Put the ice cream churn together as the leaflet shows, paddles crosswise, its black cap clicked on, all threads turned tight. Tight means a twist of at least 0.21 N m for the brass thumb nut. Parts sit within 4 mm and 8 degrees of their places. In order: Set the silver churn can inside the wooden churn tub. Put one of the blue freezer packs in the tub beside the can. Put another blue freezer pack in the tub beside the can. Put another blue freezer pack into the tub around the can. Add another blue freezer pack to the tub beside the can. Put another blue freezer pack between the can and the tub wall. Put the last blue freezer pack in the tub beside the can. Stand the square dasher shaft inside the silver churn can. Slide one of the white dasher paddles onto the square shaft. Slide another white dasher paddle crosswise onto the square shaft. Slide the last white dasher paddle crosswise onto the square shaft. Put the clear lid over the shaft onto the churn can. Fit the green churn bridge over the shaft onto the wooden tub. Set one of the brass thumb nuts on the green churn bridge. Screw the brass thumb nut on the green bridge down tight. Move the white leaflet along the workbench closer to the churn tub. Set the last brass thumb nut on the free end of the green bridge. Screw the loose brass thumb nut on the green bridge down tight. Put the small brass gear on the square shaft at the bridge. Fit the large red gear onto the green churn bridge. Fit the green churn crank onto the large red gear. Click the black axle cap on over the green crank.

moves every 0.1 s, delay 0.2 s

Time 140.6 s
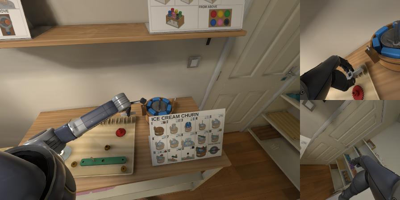C543 R620579281539591516553464577096t515488623i521606624m504606625r487607622l472604602e616572186 L470642371500600500523500403016t515468624i524436625m506436625r489457556l478458551e408602300

L545480511500499500500e538486532
L543480516e540483530
L540480521e541481527
L538480526e540480523
L535481529501499499500e540479519
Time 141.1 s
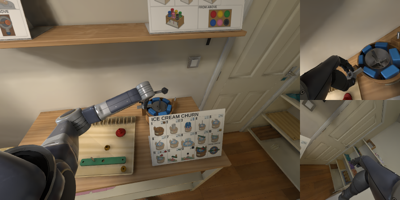C543 R620579281539591516553464577096t515488623i521606624m504606625r487607622l472604602e616572186 L495631378500600499524500403016t515468624i524436625m506436625r489457556l478458551e428595319

L532483529e539480514
L528486527i498508497e536481510
L519494519
L509500510
L501503504
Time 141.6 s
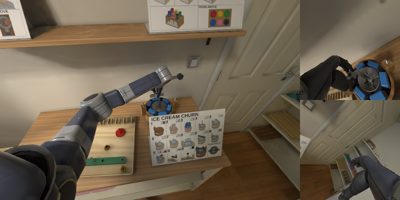C543 R620579281539591516553464577096t515488623i521606624m504606625r487607622l472604602e615572185 L513622393500600499525499403016t515468624i524437625m506436625r489457556l478458551e450584328

L498502501
hold
hold
hold
hold
